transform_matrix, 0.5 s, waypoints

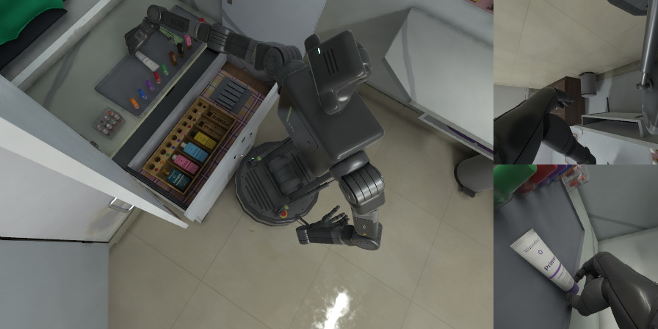R 437 -776 744, 29 -40 -87, 90 42 11, 9, tips 15 30 124, 15 64 125, 7 44 66, -9 40 59, -21 41 54. L -105 310 546, -92 -21 34, 40 -46 80, 96, tips 15 12 123, 21 -106 124, 4 -106 125, -13 -107 122, -28 -104 102. Base. Camera 453 199 1815, -20 -23 -95, -88 47 7
right matrix: -0.323 0.900 0.294 0.437 0.813 0.423 -0.400 -0.776 -0.484 0.110 -0.868 0.744; gripper: 0.009; thumb: 0.015 0.030 0.124; index: 0.015 0.064 0.125; middle: 0.007 0.044 0.066; ring: -0.009 0.040 0.059; little: -0.021 0.041 0.054
left matrix: 0.016 0.400 -0.916 -0.105 -0.864 -0.456 -0.214 0.310 -0.504 0.795 0.338 0.546; gripper: 0.096; thumb: 0.015 0.012 0.123; index: 0.021 -0.106 0.124; middle: 0.004 -0.106 0.125; ring: -0.013 -0.107 0.122; little: -0.028 -0.104 0.102
base: 0.000 0.000 0.000

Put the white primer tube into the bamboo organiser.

right matrix: -0.323 0.900 0.294 0.433 0.813 0.423 -0.400 -0.763 -0.485 0.110 -0.868 0.834; gripper: 0.000; thumb: 0.017 0.053 0.116; index: 0.019 0.042 0.117; middle: 0.007 0.045 0.063; ring: -0.010 0.042 0.056; little: -0.021 0.042 0.051
left matrix: 0.020 0.392 -0.920 -0.105 -0.864 -0.456 -0.213 0.310 -0.503 0.799 0.329 0.546
base: 0.000 0.000 0.001
